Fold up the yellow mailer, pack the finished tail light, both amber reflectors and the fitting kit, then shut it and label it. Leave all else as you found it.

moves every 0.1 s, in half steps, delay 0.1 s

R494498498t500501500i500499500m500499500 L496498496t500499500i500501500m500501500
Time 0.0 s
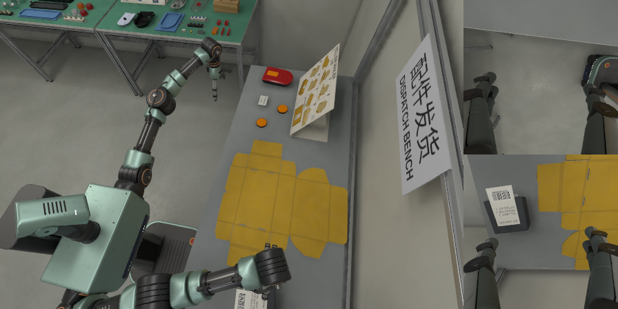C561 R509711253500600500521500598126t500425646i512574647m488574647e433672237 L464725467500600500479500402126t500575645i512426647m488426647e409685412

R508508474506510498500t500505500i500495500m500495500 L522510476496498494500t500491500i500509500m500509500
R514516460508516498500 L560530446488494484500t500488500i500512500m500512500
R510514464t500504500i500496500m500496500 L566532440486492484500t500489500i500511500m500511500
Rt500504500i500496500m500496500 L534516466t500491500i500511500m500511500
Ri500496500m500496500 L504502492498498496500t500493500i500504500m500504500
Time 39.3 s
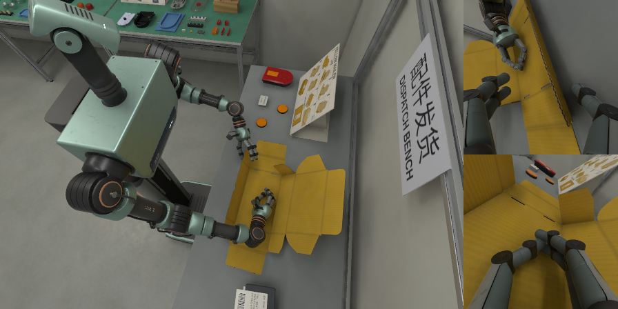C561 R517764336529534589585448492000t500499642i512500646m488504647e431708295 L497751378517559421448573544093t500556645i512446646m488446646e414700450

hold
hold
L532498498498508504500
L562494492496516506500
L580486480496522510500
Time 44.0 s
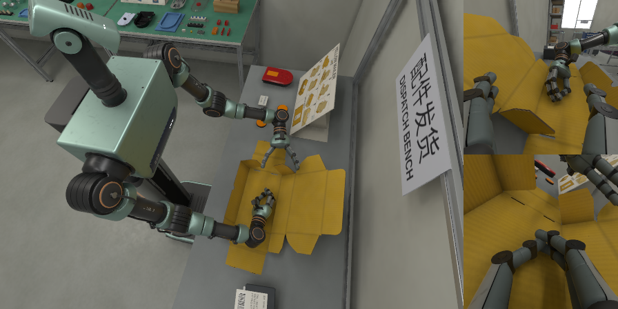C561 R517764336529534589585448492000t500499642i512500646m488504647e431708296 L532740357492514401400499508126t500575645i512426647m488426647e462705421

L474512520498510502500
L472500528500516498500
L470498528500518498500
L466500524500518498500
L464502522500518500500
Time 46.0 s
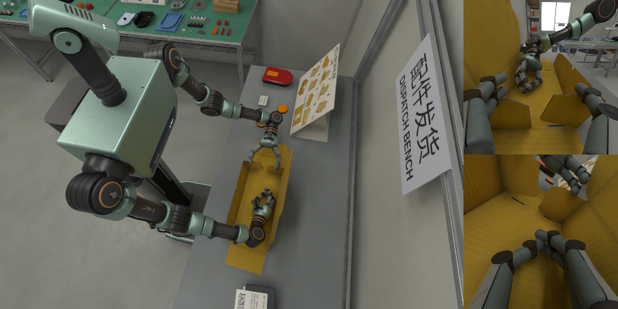C561 R517764336529534589585448492000t500499642i512500646m488504647e431708296 L515746364472512405404504528101t500560645i512443647m488442647e460706424

L508506490498502496500t500493500i500511500m500512500
L504506492498502496500t500492500i500511500m500512500
L502508492500500496500t500491500i500511500m500512500
L500508494500500496500t500491500i500505500m500505500
L498508494498500496500t500491500i500505500m500505500
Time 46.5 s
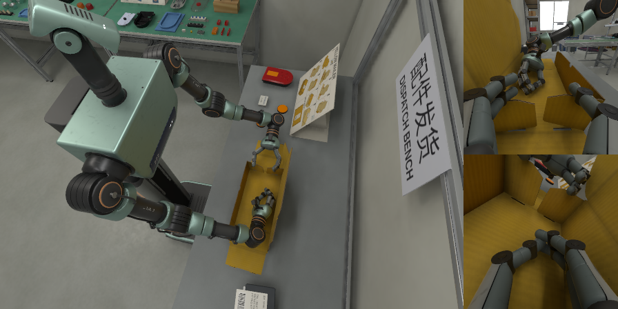C561 R517764336529534589585448492000t500499642i512500646m488504647e431708296 L516746362472512405405507529075t500550645i512459647m488458646e461705422

L498508492498500496500t500491500m500504500
L498508492t500501500i500501500m500501500
L500508492500500498500t500493499i500508498m500510499
L498510492500500496500t500484498i500515498m500517498
L498512492t500479497i500517497m500520497
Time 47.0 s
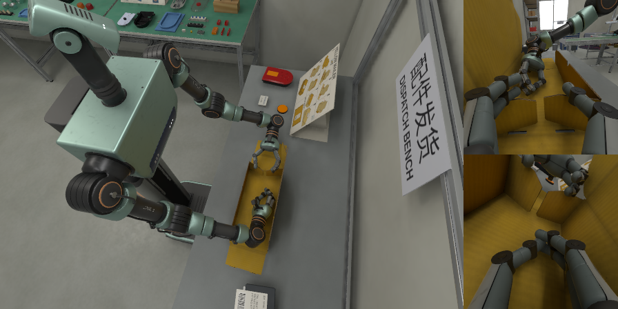C561 R517764336529534589585448492000t500499642i512500646m488504647e431708296 L516747360472512405405511529062t500541645i512464647m488462646e461705421

L498514492t500484497i500509498m500512498
L498516492500500502500t500494499i500499500m500503500
L498516494500500502500t500503501i500493501m500497501
L498516496t500507502i500492502m500496501
Lt500509502i500493501m500495501
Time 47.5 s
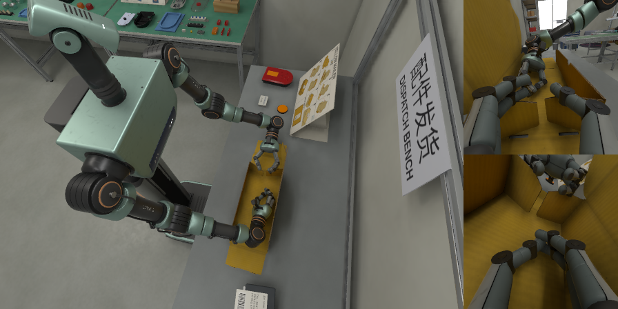C561 R517764336529534589585448492000t500499642i512500646m488504647e431707295 L516748359472512405405514529031t500522642i512475645m488473645e461705420

Lt500510502i500494501m500495501
Lt500509502m500495501
Lt500509502i500497501m500495501
Li500498500
Lt500508501i500498500
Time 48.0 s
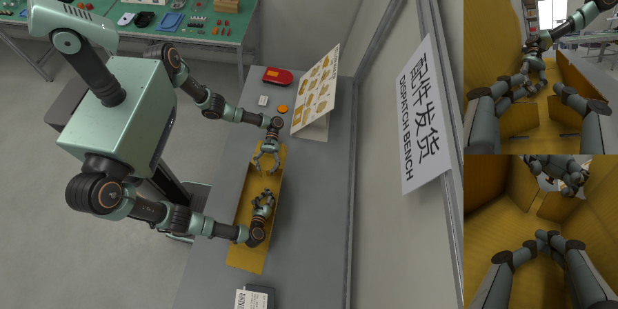C561 R517764336529534589585448492000t500499642i512500646m488504647e431707296 L516748358472512405405514529042t500527644i512467646m488470646e462706419

Lm500496500
hold
Li500499500
Lt500507501
L498516506502500504500
L500518508502500506500
